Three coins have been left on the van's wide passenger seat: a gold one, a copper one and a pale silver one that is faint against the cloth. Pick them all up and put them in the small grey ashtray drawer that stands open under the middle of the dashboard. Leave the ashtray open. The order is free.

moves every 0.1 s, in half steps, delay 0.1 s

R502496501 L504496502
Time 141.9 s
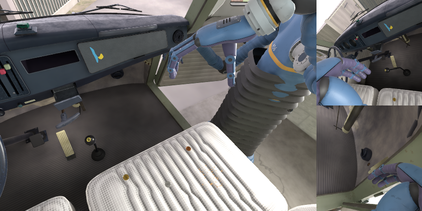C548 R546692537500600500403500525116t515473639i523611642m506611642r489611637e661714564 L534567335500600500597500475116t515527639i523389642m506389642r489389637e645589293

Li499500500m500502500
Li497500500m499521499r500512501
R504498502 Li495500500m498554482r499550491
Li493500500m500568458r500573464
Lm502551443r502563437
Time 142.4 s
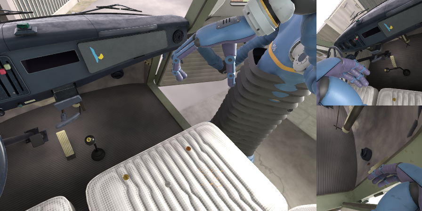C548 R546692537500600500403500525116t515473639i523611642m506611642r489611637e661714564 L534567335500600500597500475096t515527639i518389642m504443624r489439627e645589293

Lr502530444
Lr501507474
Lm500501494r501501492
Lr501500497
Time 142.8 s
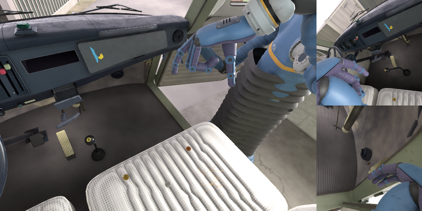C548 R546692538500600500403500525116t515473639i523611642m506611642r489611637e661714564 L534567335500600500597500475085t515527639i515389642m507465582r491469575e645589293

L503496504
L502498508500498500500r500499498
L500502516500492496500
L498506529501486494500
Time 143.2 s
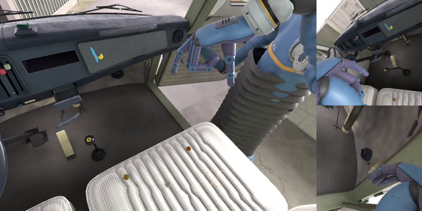C548 R546692537500600500403500525116t515473639i523611642m506611642r489611637e661714564 L534568336501600500597499476085t515527639i515389642m506466581r492469571e645589293

L496512537502482492500
L495518543502478492500e504456505
L493528546501472489500e509446505
L495534550502468488500e510438508
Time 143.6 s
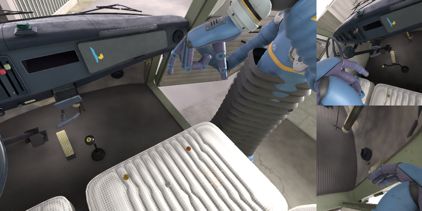C548 R546692538500600500403500525116t515473639i523611642m506611642r489611637e661714564 L532573345508600502599492494085t515527639i515389642m506466581r491469571e647578294

L497544551502464488500e508434511
L499554547502458488500e508432514
L500560541501454489500e511426517
L505564532501452489500e512422520
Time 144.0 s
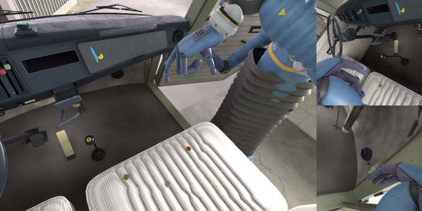C548 R546692538500600500403500525116t515473639i523611642m506611642r489611637e661714564 L532584355516598507596482523085t515527639i515389642m506466581r491469571e649562297

L512568525502450492500e514422524
R502496501 L517570514501446494500e515420527
L521572503498446495500e513422530
L524568493497446496500e511424534
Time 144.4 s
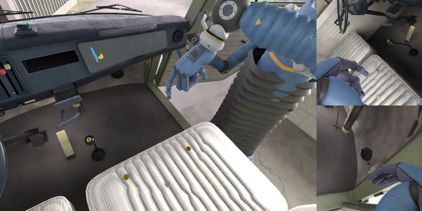C548 R546692538500600500403500525116t515473639i523611642m506611642r489611637e661714564 L534598358518597514582477553085t515527639i515389642m506466581r491469571e652549301

L531566485496448498500e513428535
L535560478496450500500e513434535
L535550474495452502500e511438534
L536542472496456503500e508446532
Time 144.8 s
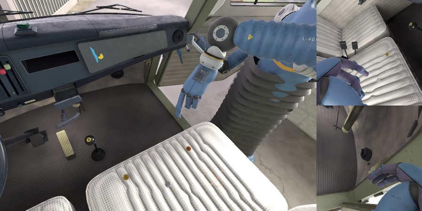C548 R546692537500600500403500525116t515473639i523611642m506611642r489611637e661714563 L540612355513598517557478579085t515527639i515389642m506466581r491469571e655533308

L533534473496462503500e507454529
L530528475496468503500e503462527
L526522478495476502500e502472522
L520512484496482503500e500480516
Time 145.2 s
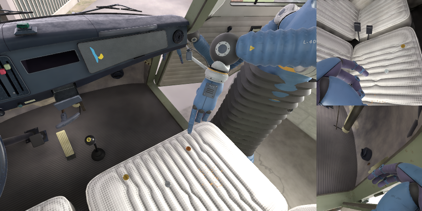C548 R546692537500600500403500525116t515473639i523611642m506611642r489611637e661714563 L546620349507598518534481592085t515527639i515389642m506466581r491469571e658522315

L514504492497488501500
L508498498
hold
hold
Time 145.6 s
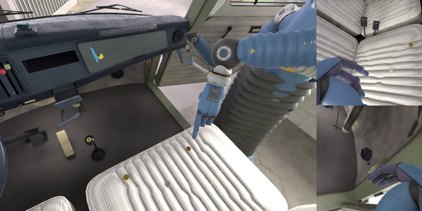C548 R546692537500600500403500525116t515473639i523611642m506611642r489611637e661714563 L547622347505598517528483595085t515527639i515389642m506466581r491469571e659519317

hold
hold
hold
L505492503
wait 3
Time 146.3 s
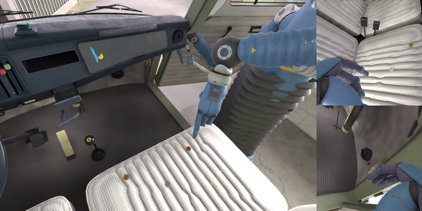C548 R546692537500600500403500525116t515473639i523611642m506611642r489611637e661714563 L548621347505598517528483595085t515527639i515389642m506466581r491469571e659519317

L504508505500498500500t500499500i500501500
L508522507502494501500t500496502i500505500
L511534506502492501500t500493502i500508500
L511540506502490501500t500490502i500510500
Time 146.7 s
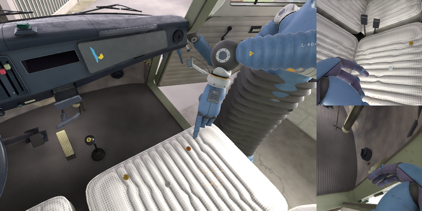C548 R546692538500600500403500525116t515473639i523611642m506611642r489611637e661714563 L548625347505598517525482595081t515525639i515392642m506466581r491469571e658519317

L510544508502488501500t500489501i500510500
L510544508503488499500t500491503i500511500
L511544509503490499500t500488501i500511500e472514496
L511544509502490501500t500488501i500511500
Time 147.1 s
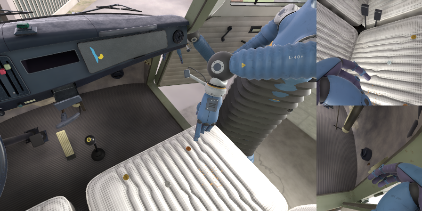C548 R546692537500600500403500525116t515473639i523611642m506611642r489611637e661714563 L550636349503598520516480597059t515510644i515408642m506466581r491469571e653523316

L511544509502490501500t500489499i500511500
L511544509502488501500t500495499i500511500
L511544506503488499500t500496498i500511500
L511544506503490499500t500495498i500511500
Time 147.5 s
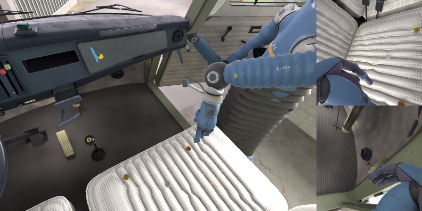C548 R546692538500600500403500525116t515473639i523611642m506611642r489611637e661714563 L552646350501598521508479597043t515501643i515422642m506466581r491469571e649526314

L510544508500490500500t500496500i500511500
L511544509500488500500t500493501i500511500
L511544509502488501500t500491501i500511500e473526494
L511544509502488501500t499489501i500511500
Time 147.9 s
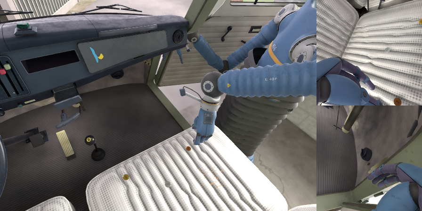C548 R546692537500600500403500525116t515473639i523611642m506611642r489611637e661714563 L553657351500597522500478597029t516495644i515436642m506465580r491469571e644531313

L510544508503486499500t499488501i500505500
L508542507504486500500t499488501i500505500
L507538504502490501500t499488500
L507532504500494500500t499488500
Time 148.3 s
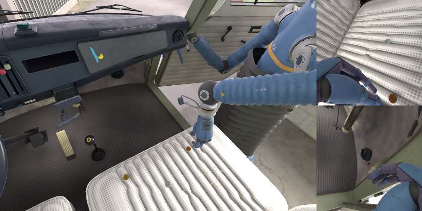C548 R546692537500600500403500525116t515473639i523611642m506611642r489611637e661714563 L554666353498597524492476597015t516483645i515443643m506464580r491469571e639537311

L507530504t499499500i500503499
L505530503500498500500t499498500i500505498m500501498r500500497
L505530503t499498500i499500500m500501500r500501500e480526496
L505530503500498500500i500499501r500500501e480526496
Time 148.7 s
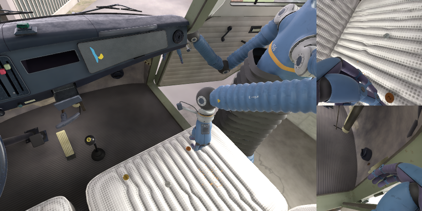C548 R546692537500600500403500525116t515473639i523611642m506611642r489611637e661714563 L555673353498597524490476597010t516480645i515446641m506465579r491469569e637541310

L504528502t499496500e482526495
L504528502499496502500t498500500i500495500e483528493
L504524502t499501500i500494500e485526494
L504518502e489522494
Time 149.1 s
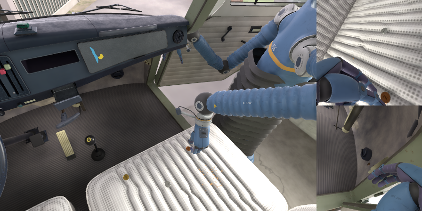C548 R546692537500600500403500525116t515473639i523611642m506611642r489611637e661714563 L555680353497597524488476596012t516479645i515440642m506464580r491469571e633546309

L502508501t499500500e493516496
Le495508497
hold
hold
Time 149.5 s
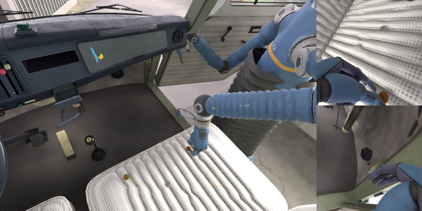C548 R546692537500600500403500525116t515473639i523611642m506611642r489611637e661714563 L555682353497597524488476596014t516480645i515438643m506464580r491469571e632547309

hold
hold
hold
L505498498
L509500496t499500499m500501501
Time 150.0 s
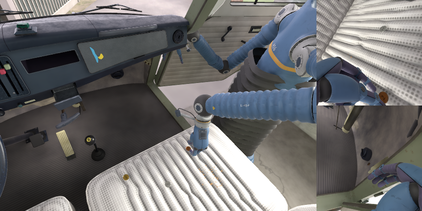C548 R546692537500600500403500525116t515473639i523611642m506611642r489611637e661714563 L555682353497597523488476596013t516480645i515438643m506464580r491469571e632547309

L509502496
L507504499
L504508502
L501508503
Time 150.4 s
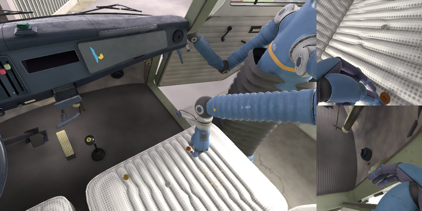C548 R546692537500600500403500525116t515473639i523611642m506611642r489611637e661714563 L556684352497597524488476596013t516479644i515438643m506464580r491469571e632548309

L502506501
L504506502
L504506502
L504494502
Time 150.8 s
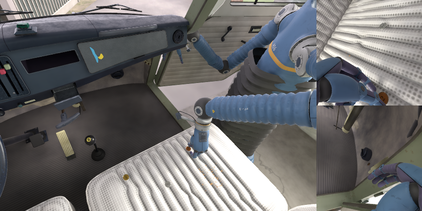C548 R546692537500600500403500525116t515473639i523611642m506611642r489611637e661714563 L556685352496597523488476596012t516479644i516438642m506464580r491469571e632549308

hold
Li499500500
hold
L502496501
hold
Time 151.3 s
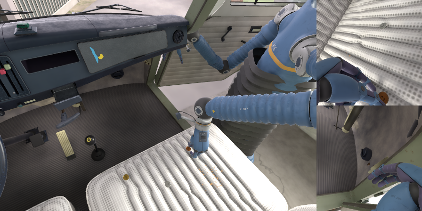C548 R546692537500600500403500525116t515473639i523611642m506611642r489611637e661714563 L556685352497597523488476596013t516479644i515438642m506464580r491469571e632549308

hold
L496498503
L493498505m500501501
L492498510
L497498514
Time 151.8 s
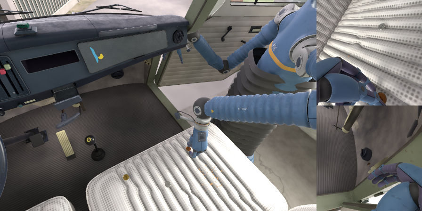C548 R546692537500600500403500525116t515473639i523611642m506611642r489611637e661714563 L555685353497597523488476596012t516479644i515438642m506464580r491469571e631550308

L499498522i500499500
L500498530
L500498532
L499498531
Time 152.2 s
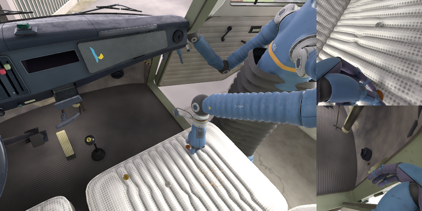C548 R546692537500600500403500525116t515473639i523611642m506611642r489611637e661714563 L554685357497597523488477596012t516479644i515438642m506465581r491469571e629552309

L500498525
L500498516
L501498510i500499501
hold
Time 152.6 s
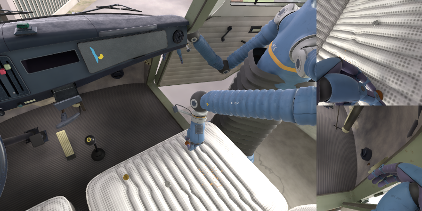C548 R546692537500600500403500525116t515473639i523611642m506611642r489611637e661714563 L553685362497597523488477596012t516479644i515438642m506465581r491469571e626553310

Lt499501499
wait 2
L505498503496500498500
L507498504491500500500
L506500510487500499500
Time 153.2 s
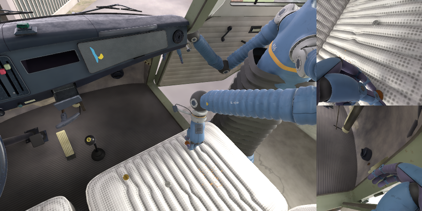C548 R546692537500600500403500525116t515473639i523611642m506611642r489611637e661714563 L553685362497597522488478597011t516478644i515438642m506465581r491469571e625552310

L503500515483500498500
L501500519481500497500
L501500519481500497500
L502502517481500497500
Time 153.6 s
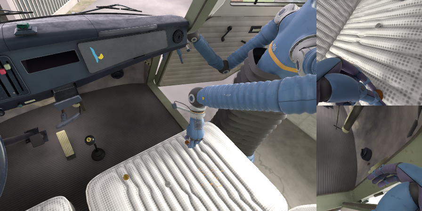C548 R546692537500600500403500525116t515473639i523611642m506611642r489611637e661714563 L554686364498600509487491599012t516478644i515437642m506465581r491469571e614548320

L502502517481500497500
L502502517482500499500i500501500
L501502514482500499500
L502502513481500497500i500502500
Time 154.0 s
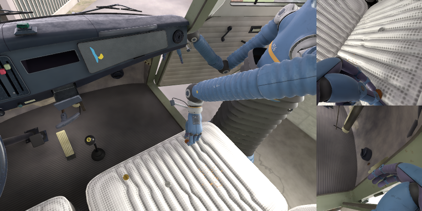C548 R546692538500600500403500525116t515473639i523611642m506611642r489611637e661714563 L553686366500600495487505599012t516478644i515436643m506465581r491469571e603545330

L501502510481500497500m500501501
L501502510481500497500i499503500
L502502508483500498500
L502500505489500499500
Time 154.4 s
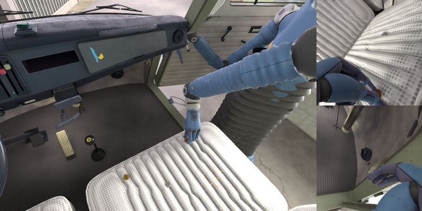C548 R546692538500600500403500525116t515473639i523611642m506611642r489611637e661714563 L553687367503598481488519597011t516477644i515437643m506465581r491469571e593544341

hold
Lt498504498i500502499
Lt499499498i501505499m500500501
Lt499495498i501507499
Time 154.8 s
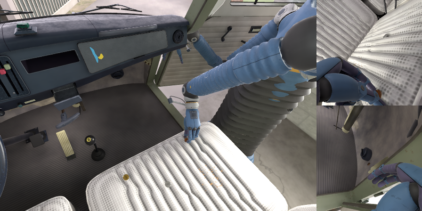C548 R546692537500600500403500525116t515473639i523611642m506611642r489611637e661714563 L553687367503598478488522597010t516477644i514438643m506465581r491469571e592544342

Li500505500
Lt499495498i500505500
Lt499499499i500502499m500501500r500500499
L504500497t499498499i501505498m500501497r500500497
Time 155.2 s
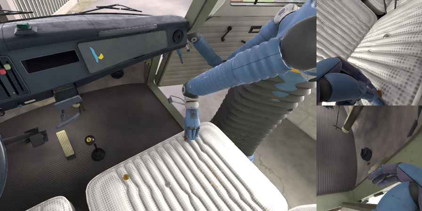C548 R546692538500600500403500525116t515473639i523611642m506611642r489611637e661714563 L553687368503598478488522597003t517471644i515441643m506465582r491469571e592544342

Lm500500496r500500496
Lt498498500r500500496
Lm501500496r500499497
hold
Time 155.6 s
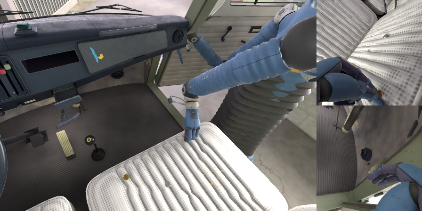C548 R546692537500600500403500525116t515473639i523611642m506611642r489611637e661714563 L553687368503598478488522597004t517472644i515441642m506464579r491468567e592544342

Lt498497500m500500496r500499498
hold
L503498499
L503496499t498496500m501500496e500512491
L504492497e507518479
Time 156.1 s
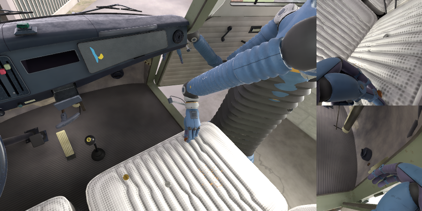C548 R546692537500600500403500525116t515473639i523611642m506611642r489611637e661714563 L553687368503598478488522597004t517472644i515442642m506464577r491467564e592544341

L505488496e514520471
L505484491e515514472
L504480484
L504474480
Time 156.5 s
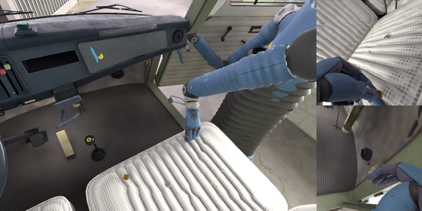C548 R546692537500600500403500525116t515473639i523611642m506611642r489611637e661714563 L554685366503598478488522597004t517472644i515442642m507464576r491467564e597546335

L506472476
L506470473
L506470473
L505476482
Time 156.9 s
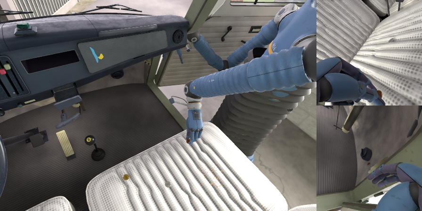C548 R546692538500600500403500525116t515473639i523611642m506611642r489611637e661714563 L554680361503598479488522597004t517472644i515441642m507464576r491467564e603544330

L504486493
hold
hold
hold
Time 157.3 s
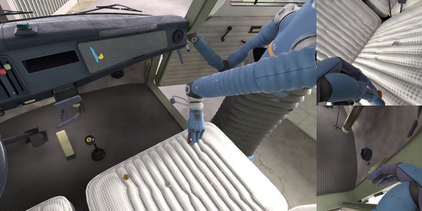C548 R546692537500600500403500525116t515473639i523611642m506611642r489611637e661714563 L554678359503598478488522597004t517472644i515441642m507464576r491467564e604543330

hold
L498484495500504500500
L492468489500510500500
L482444479502518501500
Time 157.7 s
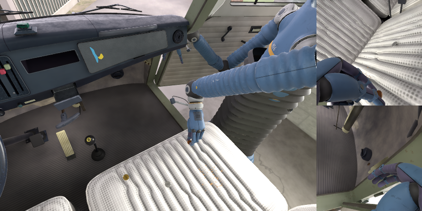C548 R546692537500600500403500525116t515473639i523611642m506611642r489611637e661714563 L554677358503598478489522597004t517472644i515441642m507464576r491467564e605542329

L473424471504524502500
L467410464504528500500e572458473
L464406462503532499500e574456477
L460402462502534501500t500496500i500504499m500501497e575460480
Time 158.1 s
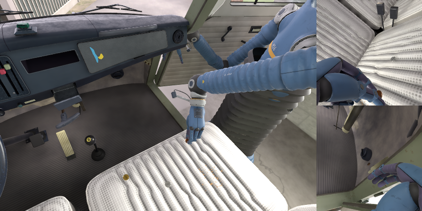C548 R546692537500600500403500525116t515473639i523611642m506611642r489611637e661714563 L548664352499598481504519598004t517472644i515441642m507464576r491467564e618535324

L457404462502532501500e571468482
L449408467503532499500e560474487
L440416476503532499500e542482491
L425426486502532501500t499496500e517490498
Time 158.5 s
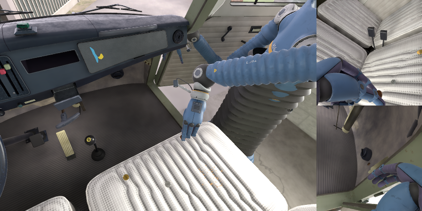C548 R546692538500600500403500525116t515473639i523611642m506611642r489611637e661714563 L538645345496599484528517595004t517472644i515441643m506465575r491467564e634527320

L414436498502532501500e495500502
L407452511499530502500e473508508
L403464519499528502500e456510514
L401474525499526502500e444512522
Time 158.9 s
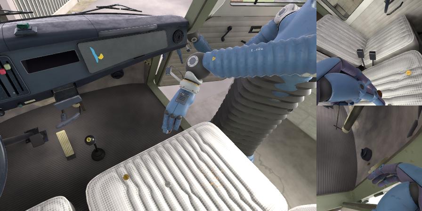C548 R546692537500600500403500525116t515473639i523611642m506611642r489611637e661714563 L520632343493599486549516586004t517472644i515441643m506465575r491467564e634525321

L400474527501526503500e442510527
L401478530501524503500
L399476529501524503500
L399478529501524503500
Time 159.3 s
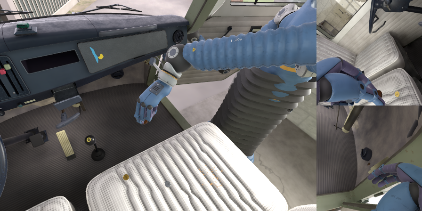C548 R546692537500600500403500525116t515473639i523611642m506611642r489611637e661714563 L496626349490599488565516574004t517472644i515441643m506465575r491467564e620527329

L400478527501524503500e436516538
L400478527501524503500e436514542
L399478529501524503500
L399478529501524503500
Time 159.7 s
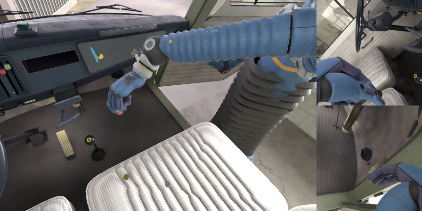C548 R546692538500600500403500525116t515473639i523611642m506611642r489611637e661714563 L474622354488599490577516561004t517472644i515441643m506465575r491467564e608529337

L401480530501524503500
L402482533501526503500
L403482535501528503500
L403486543501528503500
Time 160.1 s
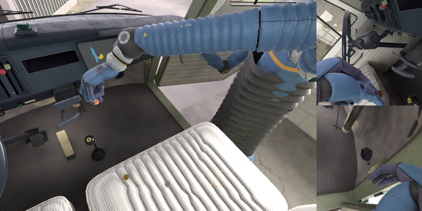C548 R546692538500600500403500525116t515473639i523611642m506611642r489611637e661714563 L455619360486599492586516548004t517472644i515441643m506465575r491467564e598533343

L407490549501526503500
L407494556501526503500
L413498557501526503500
L425514552501524503500
